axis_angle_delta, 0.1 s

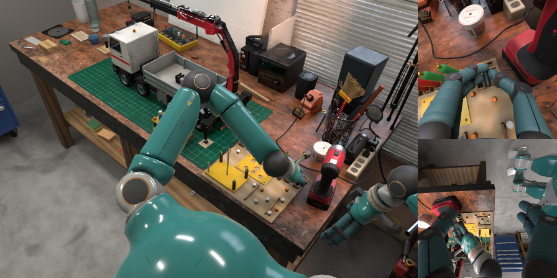R 360 -191 989, 4 33 -94, -99 12 0, 110, tips 0 -64 146, 12 63 147, -12 63 147. L 545 -14 885, 68 -12 -73, -42 -87 -24, 1, tips 0 10 145, 12 -6 146, -12 -12 148. Base. Camera -227 -184 1735, 60 41 -69, 57 -82 0

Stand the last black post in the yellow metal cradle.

right position: 0.0 0.0 0.0; gripper: 11.0; thumb: 0.0 0.0 0.0; index: 0.0 0.0 0.0; middle: 0.0 0.0 0.0
left position: -1.4 0.8 0.2; rotation: 0.08 1.00 0.00 17.0; gripper: 0.0; thumb: 0.0 -0.3 -0.1; index: 0.0 -0.1 0.0; middle: 0.0 0.5 -0.2
base: 0.0 0.0 0.0
